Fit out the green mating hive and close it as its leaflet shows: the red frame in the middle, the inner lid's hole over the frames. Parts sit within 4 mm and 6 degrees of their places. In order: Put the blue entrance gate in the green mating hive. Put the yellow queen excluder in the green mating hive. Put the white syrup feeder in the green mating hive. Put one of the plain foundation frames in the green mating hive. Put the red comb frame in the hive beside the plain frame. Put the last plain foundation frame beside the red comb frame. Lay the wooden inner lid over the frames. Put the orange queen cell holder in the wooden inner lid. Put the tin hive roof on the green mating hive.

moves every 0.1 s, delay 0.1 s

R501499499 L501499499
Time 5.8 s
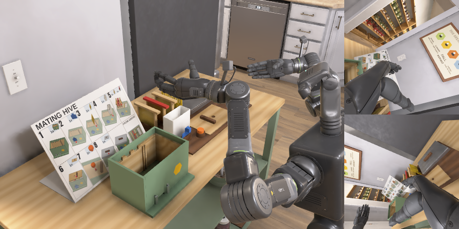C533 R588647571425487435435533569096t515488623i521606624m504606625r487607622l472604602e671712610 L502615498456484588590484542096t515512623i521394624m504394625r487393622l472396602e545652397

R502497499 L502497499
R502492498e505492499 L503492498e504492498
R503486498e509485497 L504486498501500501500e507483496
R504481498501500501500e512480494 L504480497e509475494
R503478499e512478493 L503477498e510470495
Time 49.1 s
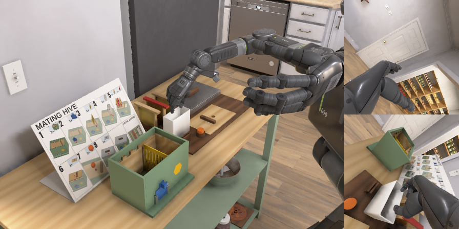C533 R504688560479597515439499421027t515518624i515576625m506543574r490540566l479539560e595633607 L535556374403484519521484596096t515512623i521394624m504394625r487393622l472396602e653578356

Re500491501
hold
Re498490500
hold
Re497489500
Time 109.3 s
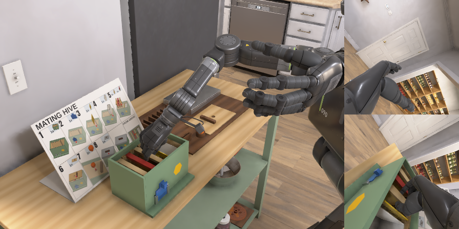C533 R481691485469593520441498419011t515528624i516563625m507545563r490542556l478542551e550624558 L535557374403484519521484596096t515512623i521394624m504394625r487393622l472396602e653577356

R500481501i499503500
R500468502500501500500i499502500m500500502r500499502l500499501e503482504
R502459505500502500500t500499500i500501500r500498503e505477507
R504457512499506499500m500497505r500499506l501498505e507475510
R505460522499512498500m499499504r500499504l501499504
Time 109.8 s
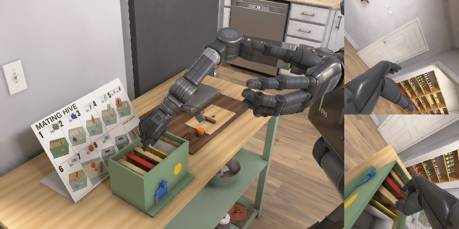C533 R481678486470593520440498420012t515528624i515566625m507545565r490541558l478541552e551618560 L535557374403484519521484596096t515512623i521394624m504394625r487393622l472396602e653577356

R505467529498518498500m499498505
R505476529498520498500m500499504r500500502l500500502
R505485527498520498500m500499504
R505489525499520498500r500500502
R506493525499520498500m500501502r500500502l501500502
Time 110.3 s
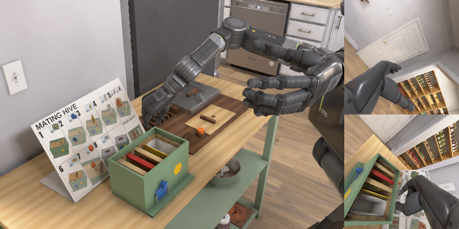C533 R483666499480595525418498443012t515528624i515567625m506542572r490540563l478539557e555610566 L535557374403484519521484596096t515512623i521394624m504394625r487393622l472396602e653578356

R506495525499520498500r500500502
R506498526499520498500r500500502e505493506
R507500526499520497500m500501501l500500501
R508501527499520497500l500500501
R508503527499521498500
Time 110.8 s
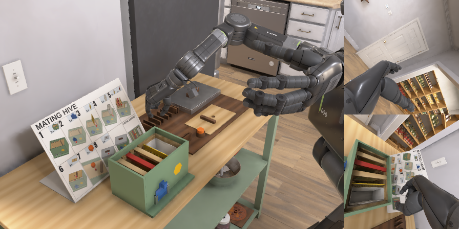C533 R487665512493596527403501474012t515528624i515567625m507543574r490540566l478539559e558607570 L535557374403484519521484596096t515512623i521394624m504394625r487393622l472396602e653577356

R508505527499521498500
R508507526499520498500
R509509526499520498500
R509509525499520498500
R510510524500520498500
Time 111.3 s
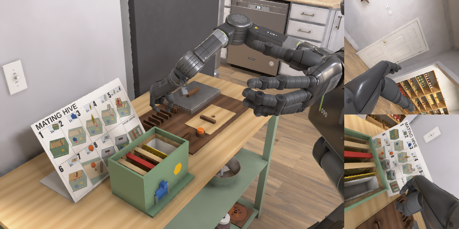C533 R491668525506597525401504510012t515528624i515567625m507543574r490540566l478539559e560609574 L535557374403484519521484596096t515512623i521394624m504394625r487393622l472396602e653577356

R510510524500520498500e502500503
R511512524500520499500
R511512523500520499500
R511513523500520499500
R511513523501520499500
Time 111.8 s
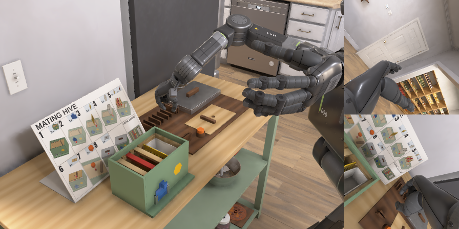C533 R496674537517596520410506544012t515528624i515567625m507543574r490540566l478539559e561610576 L535557374403484519521484596096t515512623i521394624m504394625r487393622l472396602e653577356

R512513522501520500500
R512513521501520500500
R513514521501520500500
R513514521501520500500e501506503
R513514520501520500500e502506504
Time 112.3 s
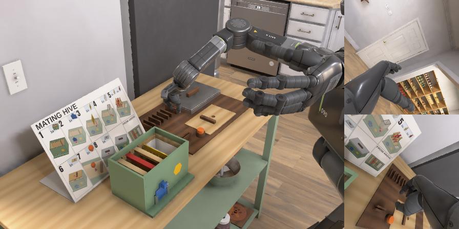C533 R502682548523596514431505572012t515528624i515567625m507543574r490540566l478539559e561615578 L535557374403484519521484596096t515512623i521394624m504394625r487393622l472396602e653577356

R513513520502520501500e502507504
R514513519502520501500e502507504
R514513519502520501500e502507504
R514513518502520501500e503508505
R515513518502520501500e503509505
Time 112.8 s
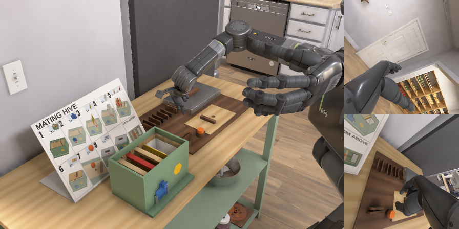C533 R508688556525596509458503590012t515528624i515567625m507543574r490540566l478539559e563618580 L535557374403484519521484596096t515512623i521394624m504394625r487393622l472396602e653577356

R515513517501520502500e504508506
R515513517502520502500e504508506
R515512517502520502500e504507505
R515511517502520502500
R515511516502519502500
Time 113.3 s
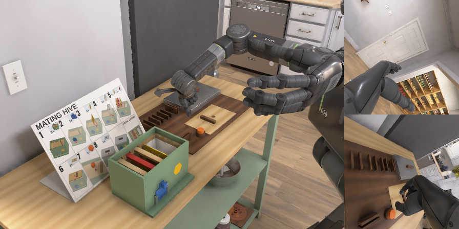C533 R516696566524597502495499600012t515528624i515567625m507543574r490540566l478539559e564622583 L535557374403484519521484596096t515512623i521394624m504394625r487393622l472396602e653577356

R515510515502519502500
R516511515501520501500
R516510515501520502500
R517510515502520502500
R517510516502520502500
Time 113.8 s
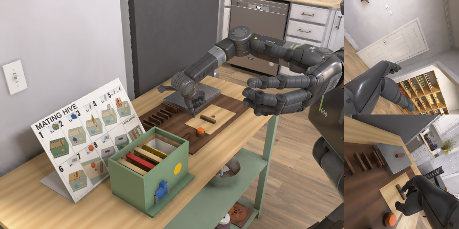C533 R524701574520598497530497595012t515528624i515567625m507543574r490540566l478539559e568626587 L535557374403484519521484596096t515512623i521394624m504394625r487393622l472396602e653577356

R520511518501520501500
R525512520501520502500e515502514
R528513522502517502500e520502517
R527513520501511501500e520504516
R521510515500506500500e517504513
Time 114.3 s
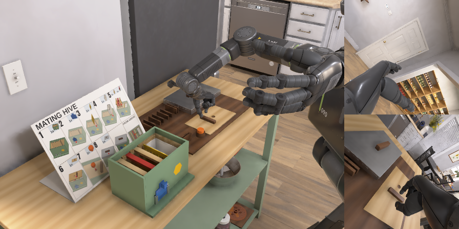C533 R533707582516599494557496582012t515528624i515567625m507543574r490540566l478539559e575628594 L535556374403484519521484596096t515512623i521394624m504394625r487393622l472396602e653577356

R511504507500503500500e508501506
hold
hold
hold
hold
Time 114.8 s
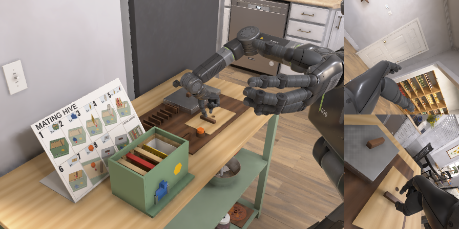C533 R539710586515599494562496579012t515528624i515567625m507543574r490540566l478539559e579629597 L535556374403484519521484596096t515512623i521394624m504394625r487393622l472396602e653577356

hold
hold
R500499500
hold
R499499499
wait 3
R501506499
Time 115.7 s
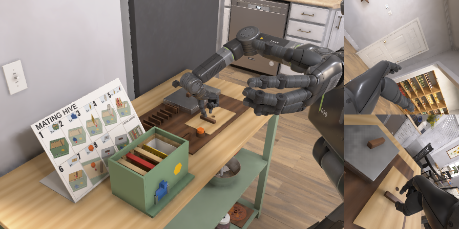C533 R538710586515599494562495579012t515528624i515567625m507543574r490540566l478539559e579629597 L535557374403484519521484596096t515512623i521394624m504394625r487393622l472396602e653577356

R501513498
R501516498
R500515499
R500509500
hold
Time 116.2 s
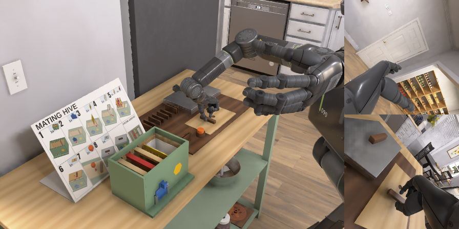C533 R539716586516599494562495579012t515528624i515567625m507543574r490540566l478539559e577632596 L535557374403484519521484596096t515512623i521394624m504394625r487393622l472396602e653577356

hold
Rt501501501i500498500
Rt500503500i500495500
Rt500504500
Rt500505500i500495500
Ri500495500
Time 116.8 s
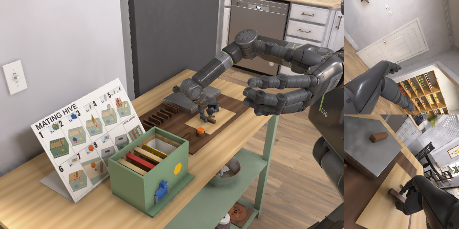C533 R539716586515599493562496579009t515529624i515564625m507543574r490540566l478539559e577632596 L535557374403484519521484596096t515512623i521394624m504394625r487393622l472396602e653577356

Rt501505500i500499500
Rt501505500
Rt501504500
Rt501506498i501491498m500500499r500500499
Rt502512495i503484495m500500497r500500497l501500498
R501499500500499500500t502517494i503480493
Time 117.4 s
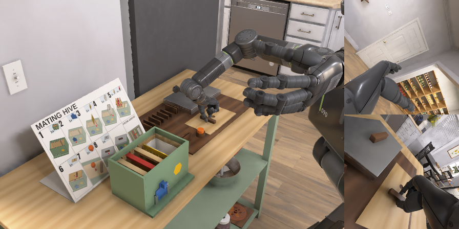C533 R539716585515599493562496579004t514534625i515562626m507544574r490540566l478539559e577632596 L535557374403484519521484596096t515512623i521394624m504394625r487393622l472396602e653577356

R500489499500498500500t502517494m500500497r500500497l501500497
R499477499500496500500m500500497r500500497
R497469497500490501500i503483494m500500497l501500498
R497469496500483501500m500500497r500500497l500500498
R496473494500480500500
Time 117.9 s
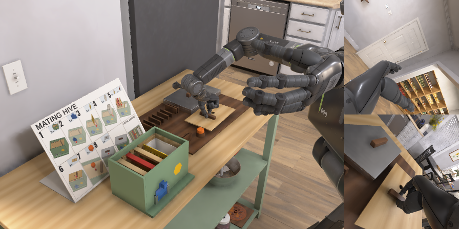C533 R538709585515599494556496583003t515534624i516559626m507544569r490540561l479539556e579629598 L535556375403484519521484596096t515512623i521394624m504394625r487393622l472396602e653577356

R495477494500480500500m500500497r500501497l500500498
R494481493500480501500e504490503
R495484493500480501500m500500497r500501498l500501498
R495486493500479501500
R494486493500479502500
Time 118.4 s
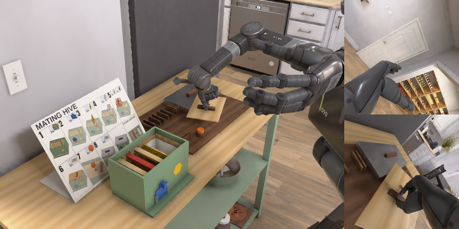C533 R536698582515599499524497597003t515534624i516559626m507544565r490541558l479540553e582625600 L535556374403484519521484596096t515512623i521394624m504394625r487393622l472396602e653577356

R493486492500480502500m500501498r500501499l500501499
R493487492500480502500
R493488492500480502500
R493488491500480502500r500501499
R492488489500480502500
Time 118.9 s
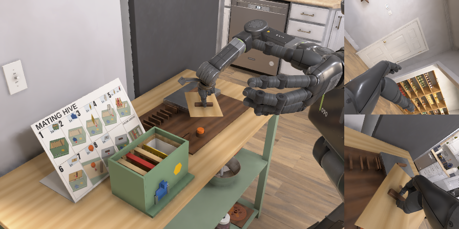C533 R533692579511599504488497599003t515534624i516559626m507545563r490542556l478541551e586623602 L535557374403484519521484596096t515512623i521394624m504394625r487393622l472396602e653577356

R492488489499480502500
R491488489499480503500
R490488488499480503500e507496503
R489488487500480503500e506496503
R488488486499480503500e507495503
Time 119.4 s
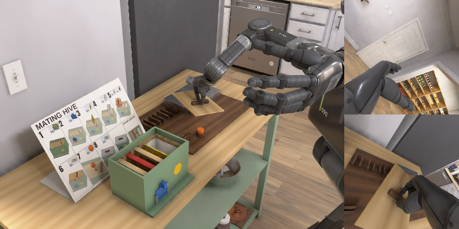C533 R528687573505600506455497589003t515534624i516559626m507545562r490542556l478541551e589622604 L535556374403484519521484596096t515512623i521394624m504394625r487393622l472396602e653577356

R488488485499480503500
R487487484499480504500
R486487483499480504500
R485488482499480504500
R484487480500480504500
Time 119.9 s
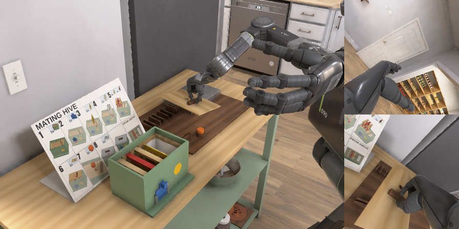C533 R521681566498600505427495568003t515534624i516559626m507545562r490542556l478541551e592621605 L535556374403484519521484596096t515512623i521394624m504394625r487393622l472396602e653578356

R484487479500480504500
R483487478500480504500
R482487477499480504500
R482486476500480504500
R481485474500480504500
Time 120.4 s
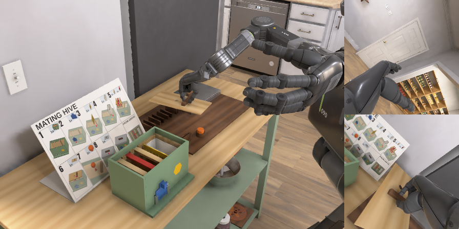C533 R513675555490599503408490538003t515534624i516559626m507545562r490542556l478541551e591620605 L535556374403484519521484596096t515512623i521394624m504394625r487393622l472396602e653578356

R481485472501480504500
R480485471501480503500e487490492
R480486470502480502500
R480485468502480502500
R481486467502480502500
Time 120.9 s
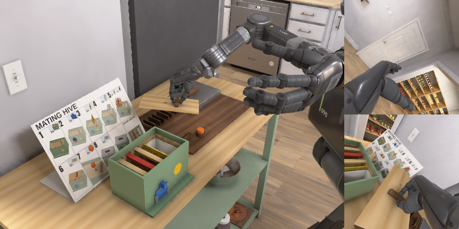C533 R503667540484599500401484504003t515534624i516559626m507545562r490542556l478541551e585616601 L535556374403484519521484596096t515512623i521394624m504394625r487393622l472396602e653577356

R481486466503480501500
R482487465503480501500
R483488464503480500500e478487479
R484490464503480500500
R485492464503480500500
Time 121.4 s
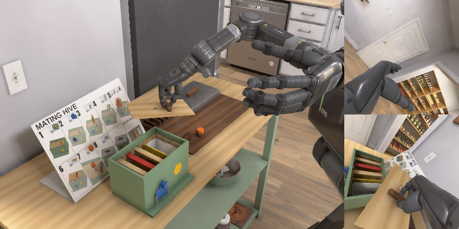C533 R494661523483599500406484469003t515534624i516559626m507545562r490542556l478541551e574611592 L535557374403484519521484596096t515512623i521394624m504394625r487393622l472396602e653577356

R487496464503480499500
R489500464503480499500
R490505465502480499500
R491511465501480499500
R492521466501481499500
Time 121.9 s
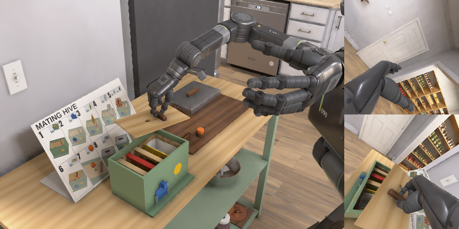C533 R487661504485599500423488437003t515534624i516559626m507545562r490542556l478541551e563610579 L535557374403484519521484596096t515512623i521394624m504394625r487393622l472396602e653577356

R494530466501482500500e480517474
R496532476501488500500e486517481
R498526487500494500500e492514489
R500515496e497508496
hold
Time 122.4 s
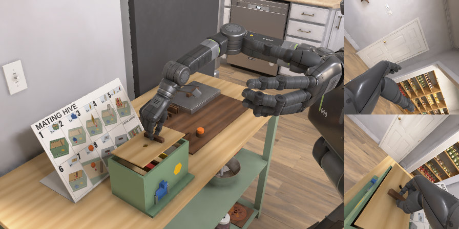C533 R484674490487599498440491420003t515534624i516559626m507545562r490542556l478541551e555617569 L535557374403485519521484596096t515512623i521394624m504394625r487393622l472396602e653577356

R502499501500500501500
hold
R501498501
hold
hold
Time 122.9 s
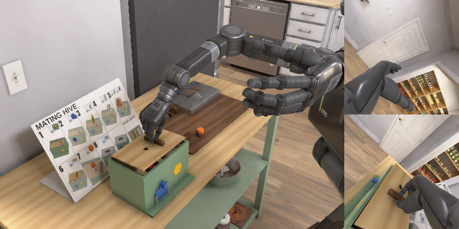C533 R485676490487599498441491420003t515534624i516559626m507545562r490542556l478541551e555618568 L535557374403484519521484596096t515512623i521394624m504394625r487393622l472396602e653577356

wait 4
R502499501
hold
hold
R501498501
hold
hold
R500500502499501500500
R500502503497501501500
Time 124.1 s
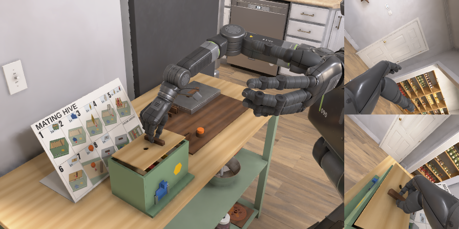C533 R485676490487599498441491420003t515534624i516559626m507545562r490542556l478541551e555618569 L535557374403484519521484596096t515512623i521394624m504394625r487393622l472396602e653577356

R501503504
R501504503
R501504502
R501504502
R501504503
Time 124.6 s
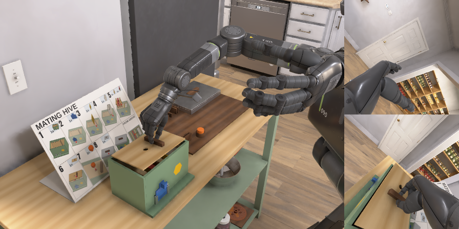C533 R485678491486599496440488421003t515534624i516559626m507545562r490542556l478541551e556619570 L535557374403484519521484596096t515512623i521394624m504394625r487393622l472396602e653577356

R501504502
R501504501
R501504501501500501500
R501504500503500501500
R501504499504500501500
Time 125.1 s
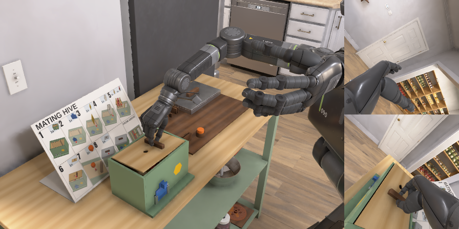C533 R484680491486599496440488421003t515534624i516559626m507545562r490542556l478541551e556621570 L535557374403484519521484596096t515512623i521394624m504394625r487393622l472396602e653577356

R501504499504500501500
R501504499504501501500
R501504499503500501500
R501504499502500501500
R501505500
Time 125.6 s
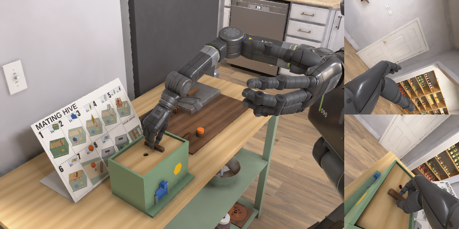C533 R485683491484599503440493420003t515534624i516559626m507545562r490542556l478541551e555620568 L535557374403484519521484596096t515512623i521394624m504394625r487393622l472396602e653577356

R502504500501500501500
R501502501
R501500501500500500500
hold
hold
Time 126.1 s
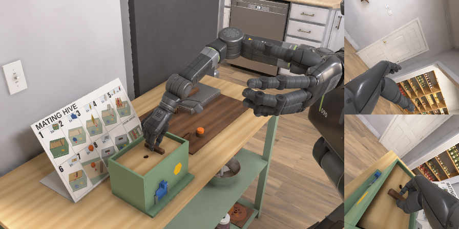C533 R485685491483598504440493420003t515534624i516559626m507545562r490542556l478541551e554620567 L535557374403484519521484596096t515512623i521394624m504394625r487393622l472396602e653577356

hold
Rt501508498i501491497
Rt500499500i500499500
Ri500501500
Rt500498500i500501500
Rt500498500i500502500
Rt500497500i500502500
Rt501490500i500508499m500499504r500500503l500500502
Rt501482500i499513499r500499503l500499503
Rt501481500m499499508r500498507l501498506
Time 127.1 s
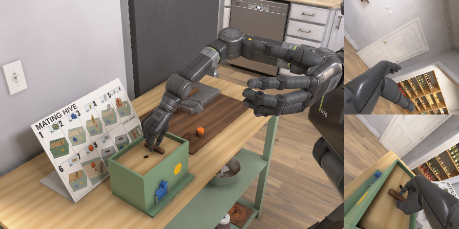C533 R485685491484599504440493420009t514531624i515565626m507545563r490542557l478541552e554620567 L535557374403484519521484596096t515512623i521394624m504394625r487393622l472396602e653577356

Rt502484500i500506500m499499507r500500504
Rt501489500m500500506r500500503l500500503
Rt501493500r500500502l500500502
R501496502m500500502
R501488502t501498501r500500502e502492502
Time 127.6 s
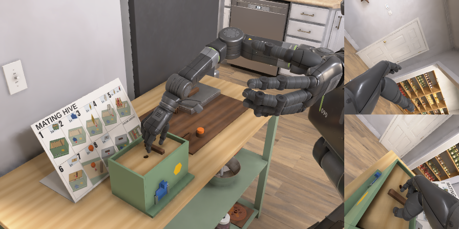C533 R485685490484599504440493420032t515512624i515575625m506543573r490541563l478540557e554620567 L535557374403484519521484596096t515512623i521394624m504394625r487393622l472396602e653577356

R505480507t501503501l501500501e505486507
R513477515500501501500t500508501r500500502e511486517
R522478526501502502500r500499501l500500501
R529482536502503503500t499505500
R533487543503504503500
